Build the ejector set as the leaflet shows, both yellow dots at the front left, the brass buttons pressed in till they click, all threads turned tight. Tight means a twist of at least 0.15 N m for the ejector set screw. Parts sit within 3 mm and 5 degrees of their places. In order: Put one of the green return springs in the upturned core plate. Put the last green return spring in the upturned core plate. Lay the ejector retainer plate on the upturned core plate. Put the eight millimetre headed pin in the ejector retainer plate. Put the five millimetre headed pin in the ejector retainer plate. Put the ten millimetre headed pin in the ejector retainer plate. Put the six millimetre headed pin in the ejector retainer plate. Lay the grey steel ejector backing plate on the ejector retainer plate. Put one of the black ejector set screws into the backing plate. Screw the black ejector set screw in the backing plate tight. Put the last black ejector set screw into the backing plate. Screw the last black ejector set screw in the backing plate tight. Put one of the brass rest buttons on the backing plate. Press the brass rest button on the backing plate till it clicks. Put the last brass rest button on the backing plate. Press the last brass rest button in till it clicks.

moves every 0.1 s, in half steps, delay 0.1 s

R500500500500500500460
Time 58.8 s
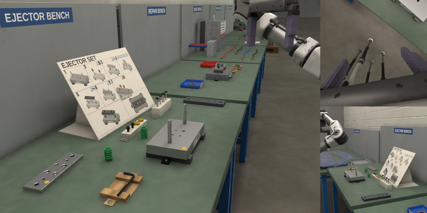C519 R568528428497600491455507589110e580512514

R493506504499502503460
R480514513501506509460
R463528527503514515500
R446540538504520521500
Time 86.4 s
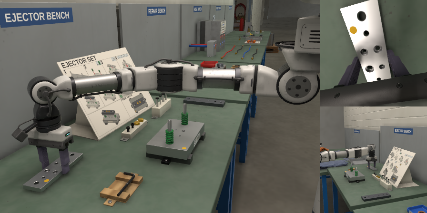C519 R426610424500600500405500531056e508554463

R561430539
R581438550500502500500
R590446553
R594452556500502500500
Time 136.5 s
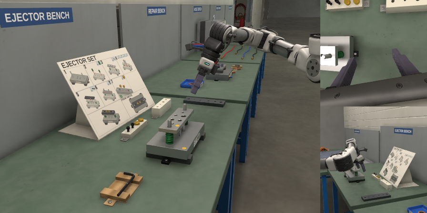C519 R532580513461592497514509599076e616540577

R538526616498514475500
R540526615499514477500
R540526615499514477500
R538526616499514477500
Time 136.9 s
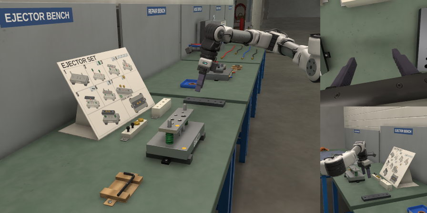C519 R539585534475597498524508597076e631543581

R537524615501512476500
R536524610501512476500
R532522596501512480500
R526520579502510484500
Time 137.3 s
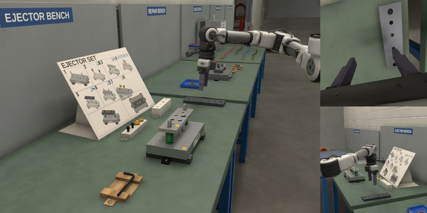C519 R547590559492600499534503594076e639543582

R517522551501506490500
R509522525
R503516508
R499506503502500499500
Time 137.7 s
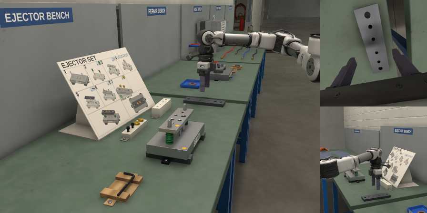C519 R551595571500600500539500592076e641544582

hold
hold
hold
R500510500
R500524500
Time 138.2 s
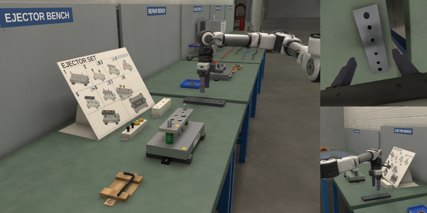C519 R551596571501600500539500592076e640544582

R501540502
R501550504
R501554504e504532502
R500552500e501534502
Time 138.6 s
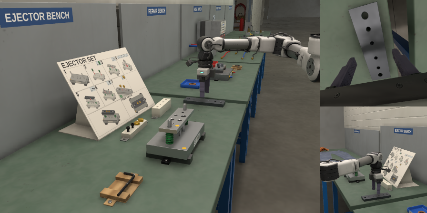C519 R551602571501600500539500592076e641548582

R500540500
R500526500
R500512500
hold
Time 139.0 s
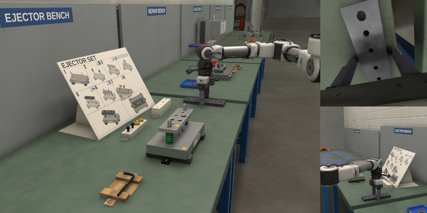C519 R551612572501600500539500592076e641553582

hold
R500500500
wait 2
R500500500500500500460
R500500500500500500460
R500500500500500500460
hold
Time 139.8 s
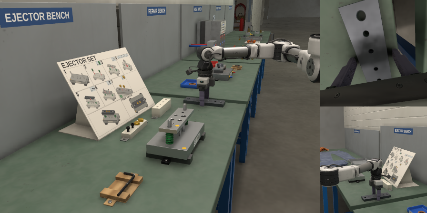C519 R551612572501600500539500592075e641553582

R500500500500500500460
R500500500500500500490
R500492500500500500490
R500476500500500500490
R497454488500494500500
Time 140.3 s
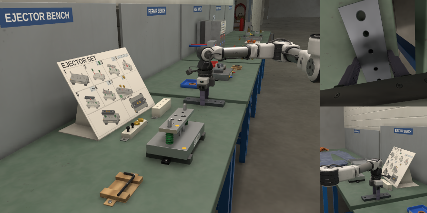C519 R551612572501600500539500592056e641553582

R492434467501486502500
R489422440501478502500
R485426419500472500500
R483436408500466500500
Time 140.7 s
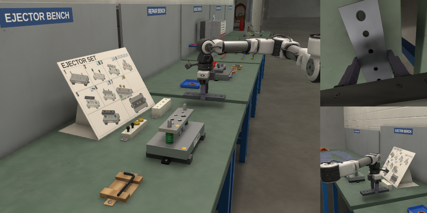C519 R550602565500600500530500595056e639548582

R482442407500466500500
R483442408500466500500
R483440408500466500500
R482440407498464501500
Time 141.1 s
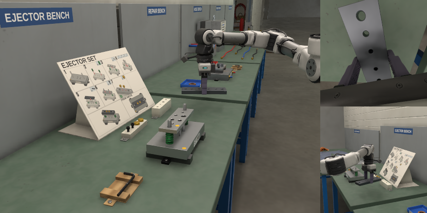C519 R546592548501600500509499600056e629541580

R482440407498464501500e437480481
R482442407500466500500e438460474
R482444407500466500500e442438466
R482450404500464500500e440446463
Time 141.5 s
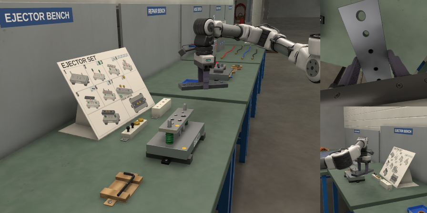C519 R543581528500600500483500599056e616535576

R482460399498464501500e431470461
R480472396498462501500e427482457
R480482396500462500500
R481492395500460500500
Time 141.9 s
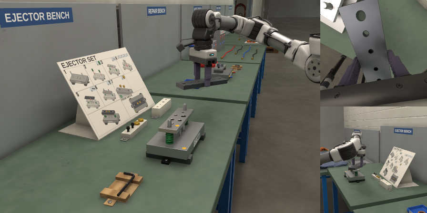C519 R538572504501600500454500589056e602527568

R480498393498460501500
R480502393498462501500
R481502395500462500500
R480502396500462500500
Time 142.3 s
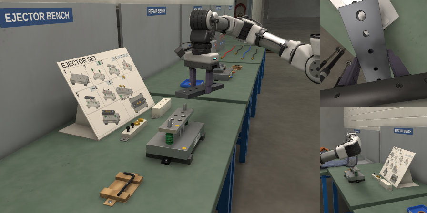C519 R534573482501600500430500572056e585527555

R480502396498460501500
R483502401498462501500
R484500410498468501500
R487496429500476500500
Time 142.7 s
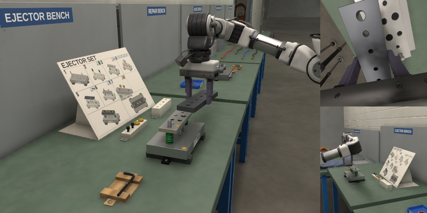C519 R530575460501600500413501549056e571528540

R491496453500482500500
R495494474498490501500
R499492491498496501500
hold
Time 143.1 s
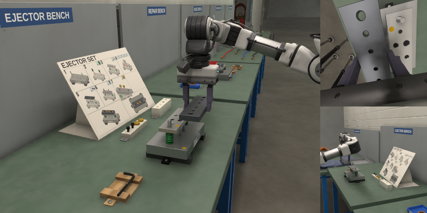C519 R528576448501600500407501536056e565529530

hold
R500492500
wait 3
R490492511
R478492521
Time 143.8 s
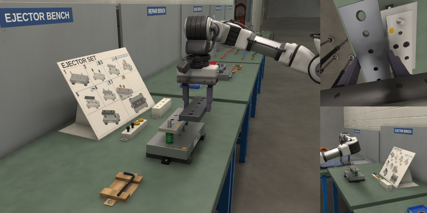C519 R527576448500600500407500535056e565529530

R464492533501502502500
R457494540
R454494542501502502500
R457498540
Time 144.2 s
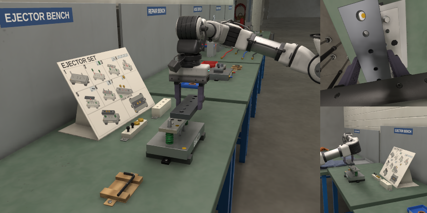C519 R520577454500600500407500536056e566530532

R470506527
R487516513
R498516504
R502514499
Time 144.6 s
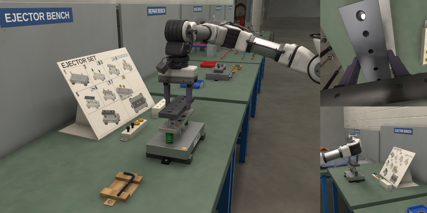C519 R514579460500600501407499537056e566532533

R502514499
R502518499
R502516499
R502510499
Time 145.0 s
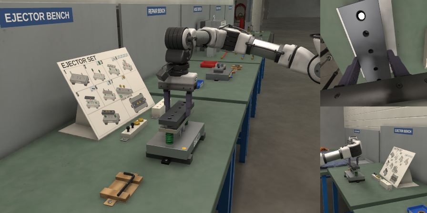C519 R514584460499600501407499537056e566534534

R502500499
hold
hold
hold
hold
R500492500
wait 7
R502498499500500500514
hold
hold
hold
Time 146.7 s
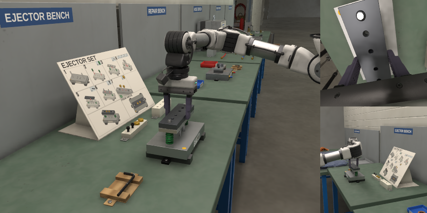C519 R513587460499600501407499537056e566535534

hold
hold
R499500503
R500486500
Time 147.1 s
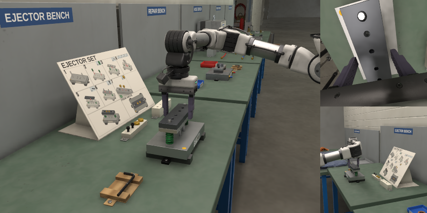C519 R514586460499600501407499537070e566535534

R500472500500498500500
R494462502500484500500
R487464509500464500500
R478478514500444500500
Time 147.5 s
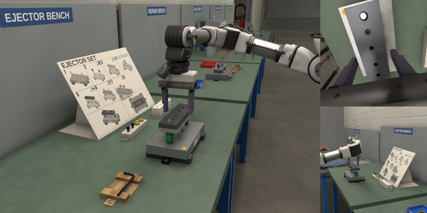C519 R514583460499600501406499535070e566533534

R473494518500432500500
R470502517499426498500
R470504517499422498500
R470504517500422500500
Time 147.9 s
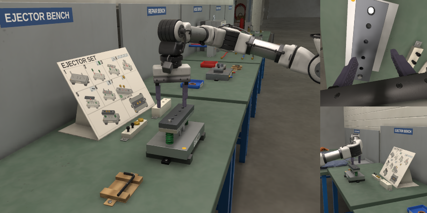C519 R509579463499600501400499494070e565534533

R469504518500422500500
R464506519499422498500
R455512522497422499500
R440522530498422501500
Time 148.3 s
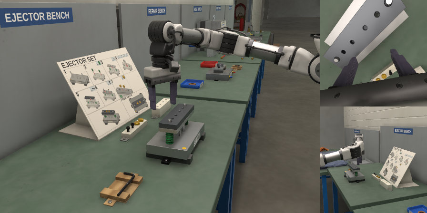C519 R501580468500600501424501435070e564537531

R425532535498424501500
R411544539500436500500
R405550541500450500500
R413548535498462501500
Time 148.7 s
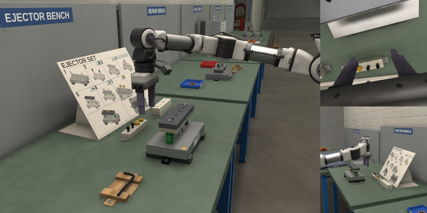C519 R486586475501600500467500405070e560541525

R430544529499472503500
R456536517501484502500
R478528507501492502500
R492516503
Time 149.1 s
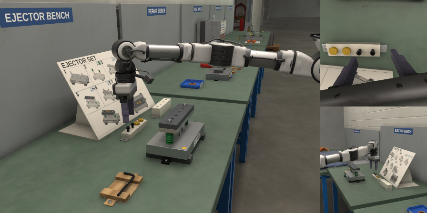C519 R471595481501600500488500401070e556546512

hold
hold
hold
R500500500
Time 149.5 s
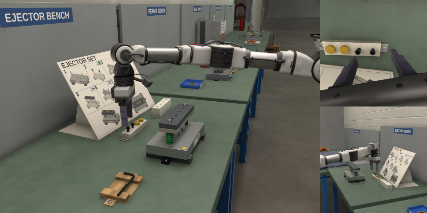C519 R470597481500600500490500401070e555547511

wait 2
R500500500500500500460
R500500500500500500460
R500500500500500500460
R500500500500500500460
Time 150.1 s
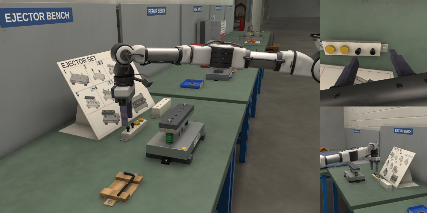C519 R470597481500600500490500401059e555547511

R500500500500500500469
hold
hold
hold
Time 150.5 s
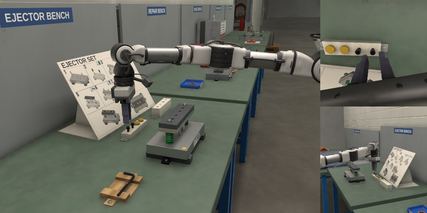C519 R470598481500600500490500401020e555547511

hold
R500508500
R501524502
R502534503
R501534502
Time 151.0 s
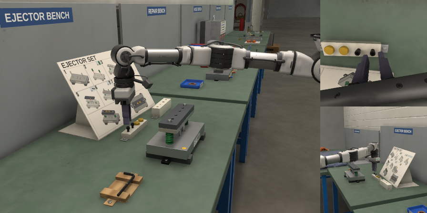C519 R471600481500600500490500401020e555548512

R500522500
hold
hold
R501500502
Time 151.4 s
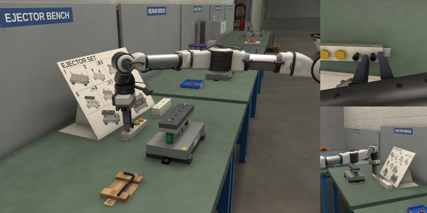C519 R471604482500600500490500401020e555550513

hold
hold
R500500500500500500479
hold
hold
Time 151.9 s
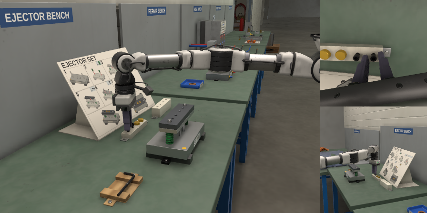C519 R471604482500600500490500401020e556550513

hold
hold
R500490500
R500476500
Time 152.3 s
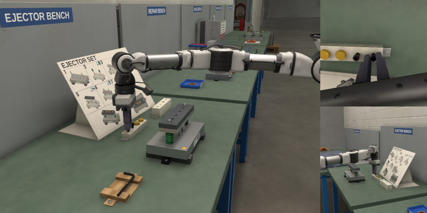C519 R471604482500600500490500401012e556550513

R506458494500498500500
R515444486500492500500
R532438472500482500500
R551440454500470500500
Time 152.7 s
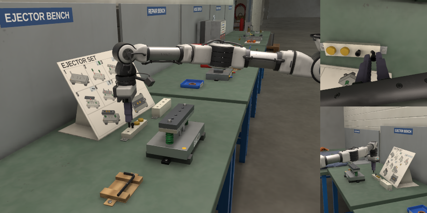C519 R473595480500600500494500400012e556546514

R564446444500464500500
R568448439499462498500
R568448439499462498500
R568448439499462498500
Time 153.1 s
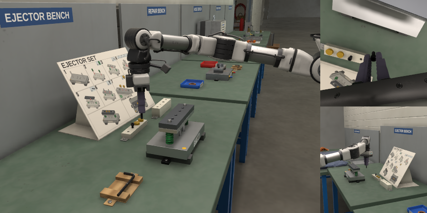C519 R486583468500600500519500402012e558540520

R569450441499462498500
R569454438499460498500
R566468440500462500500
R560484446500466500500e504478495
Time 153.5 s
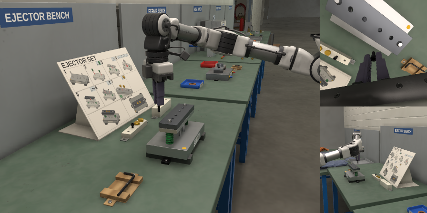C519 R501573455500600500546500411012e560535521

R544502461500476500500e503482498
R525516479499486498500e500496500
R509518492
hold
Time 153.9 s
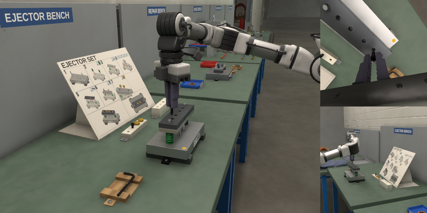C519 R508574448500600500559500419012e560532520

hold
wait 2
R500502500
R499506503
R501510504
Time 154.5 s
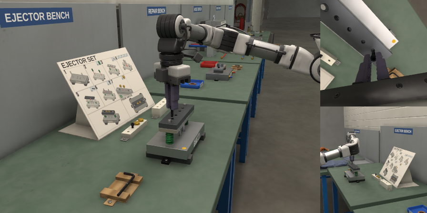C519 R509575448500600500559500420012e560533521

R499510503
R500510500
R500512500
R500512500
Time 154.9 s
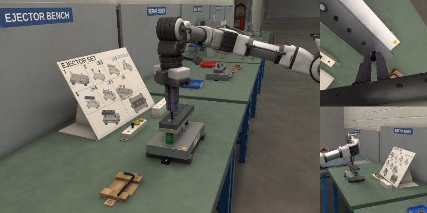C519 R509577448501600500559500419012e560534521

R500512500
R500510500
R500512500
R500512500
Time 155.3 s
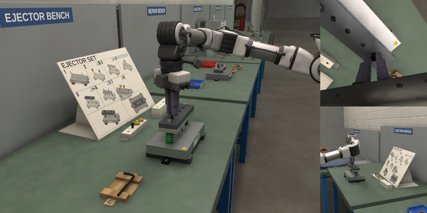C519 R509580448500600500559500420012e560535522

R500512500
R500512500
R500500500500500500500
hold
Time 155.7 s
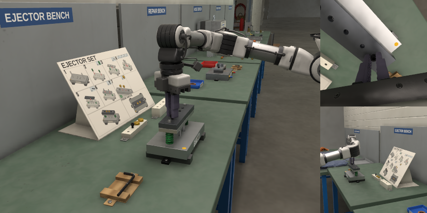C519 R509581448501600500559499420012e560536522

hold
hold
hold
hold
R498500501501522502500
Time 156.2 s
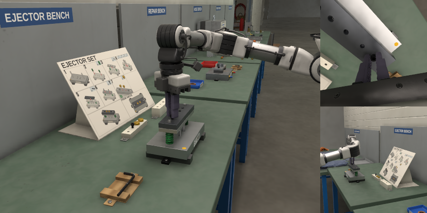C519 R509581448501600500559499420012e560536522

R498500501503548501500
R498500501502580499500
R498500501502604499500
R498502501503616501500
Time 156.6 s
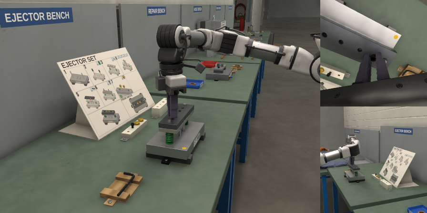C519 R509582448501600500521500402012e560535522

R498502501503620501500
R498502501503620501500
R498502501503620501500
R498502501503620501500
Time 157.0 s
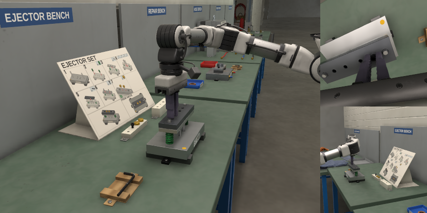C519 R509582448501600500448500415011e561532522

R498502501503620501500
R498502501503620501500
R498502501503620501500
R500502500503620501500
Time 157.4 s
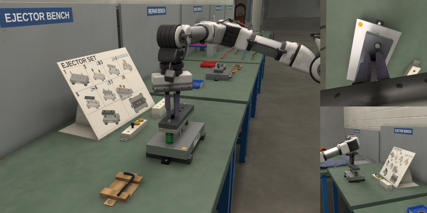C519 R509582448500600500400500497011e562528521

R500502500502620499500
R500502500502620499500e503490498
R500502500502620499500e498506501
R500502500502620499500
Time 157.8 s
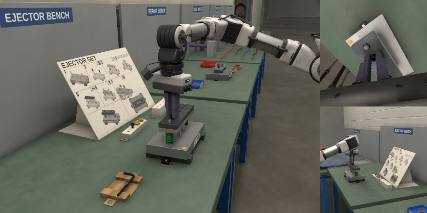C519 R509582448500600500426500567011e563524521

R500502500503618501500e500500500
R500502500503618501500e497504499
R500502500502620499500
R500502500502620499500e499502498
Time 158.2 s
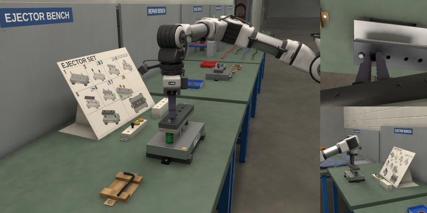C519 R509582448500600500503500600011e563524521

R500502500502620499500e497508499
R500502500502620499500
R500502500502620499500e499500498
R500502500502620499500e497504499
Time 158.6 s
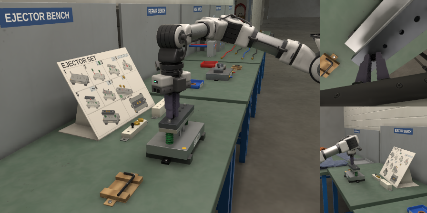C519 R509582448500600500585500552011e563524521

R500502500502616499500
R500502500502592499500
R500502500502564499500
R500500500502534499500
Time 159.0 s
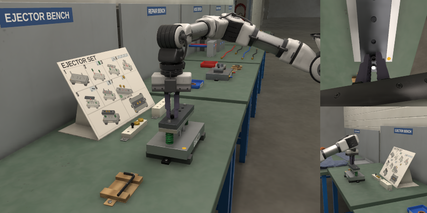C519 R509582448500600500598500481011e564522521

hold
R500500500500502500500
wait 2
R500500500500500500510
R500500500500500500505
hold
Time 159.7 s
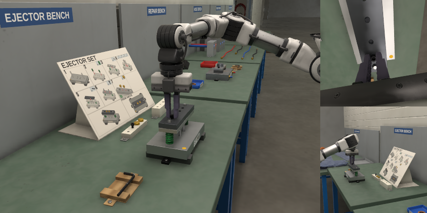C519 R509582448500600500596500471011e564521520

hold
hold
hold
R500500500500496500500
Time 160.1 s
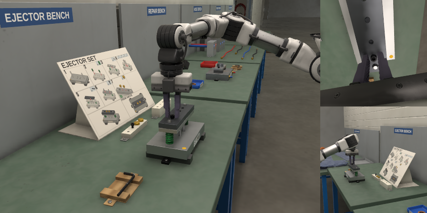C519 R509582448500600500596500471018e564521520

R500498500500478500500
R500494500500454500500
R500494500500420500500
R500498500498392501500
